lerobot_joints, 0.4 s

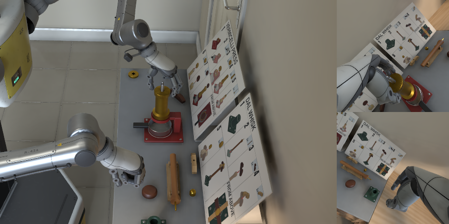R joints 54 92 -41 97 -89 63 -167, 602 -419 271, 0 0 -100, 99 16 0, 17, tips 15 28 134, 17 74 135, 6 47 80, -11 43 71. L joints 110 53 -112 126 55 -56 104, 612 66 202, -1 -1 -100, -99 13 0, 63, tips 12 -11 134, 26 -90 135, 7 -90 135, -11 -43 71. Torso joints 678. Camera 816 -1324 1397, -9 73 -68, 98 17 5
{"right_j1.pos": 53.7, "right_j2.pos": 91.6, "right_j3.pos": -41.0, "right_j4.pos": 97.0, "right_j5.pos": -89.0, "right_j6.pos": 62.8, "right_j7.pos": -166.9, "right_grip.pos": 16, "right_thumb_x.pos": 14.8, "right_thumb_y.pos": 27.6, "right_thumb_z.pos": 134.2, "right_index_x.pos": 16.6, "right_index_y.pos": 74.1, "right_index_z.pos": 135.4, "right_middle_x.pos": 6.4, "right_middle_y.pos": 46.9, "right_middle_z.pos": 79.9, "right_ring_x.pos": -10.6, "right_ring_y.pos": 43.3, "right_ring_z.pos": 71.3, "left_j1.pos": 110.2, "left_j2.pos": 53.3, "left_j3.pos": -111.5, "left_j4.pos": 126.2, "left_j5.pos": 54.6, "left_j6.pos": -56.1, "left_j7.pos": 104.2, "left_grip.pos": 60, "left_thumb_x.pos": 12.2, "left_thumb_y.pos": -11.5, "left_thumb_z.pos": 133.7, "left_index_x.pos": 26.1, "left_index_y.pos": -90.4, "left_index_z.pos": 135.2, "left_middle_x.pos": 6.9, "left_middle_y.pos": -90.3, "left_middle_z.pos": 135.4, "left_ring_x.pos": -10.5, "left_ring_y.pos": -43.1, "left_ring_z.pos": 71.2, "t1.pos": 677.7}

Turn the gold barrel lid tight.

{"right_j1.pos": 53.8, "right_j2.pos": 91.5, "right_j3.pos": -41.0, "right_j4.pos": 97.0, "right_j5.pos": -89.1, "right_j6.pos": 62.7, "right_j7.pos": -166.8, "right_grip.pos": 16, "right_thumb_x.pos": 15.1, "right_thumb_y.pos": 27.6, "right_thumb_z.pos": 134.2, "right_index_x.pos": 16.2, "right_index_y.pos": 73.1, "right_index_z.pos": 135.4, "right_middle_x.pos": 6.3, "right_middle_y.pos": 47.1, "right_middle_z.pos": 80.1, "right_ring_x.pos": -10.6, "right_ring_y.pos": 43.3, "right_ring_z.pos": 71.4, "left_j1.pos": 113.6, "left_j2.pos": 39.6, "left_j3.pos": -107.7, "left_j4.pos": 118.4, "left_j5.pos": 78.8, "left_j6.pos": -83.2, "left_j7.pos": 141.0, "left_grip.pos": 61, "left_thumb_x.pos": 12.1, "left_thumb_y.pos": -11.6, "left_thumb_z.pos": 133.7, "left_index_x.pos": 25.3, "left_index_y.pos": -90.8, "left_index_z.pos": 135.2, "left_middle_x.pos": 6.9, "left_middle_y.pos": -89.6, "left_middle_z.pos": 135.5, "left_ring_x.pos": -10.5, "left_ring_y.pos": -43.1, "left_ring_z.pos": 71.3, "t1.pos": 678.6}
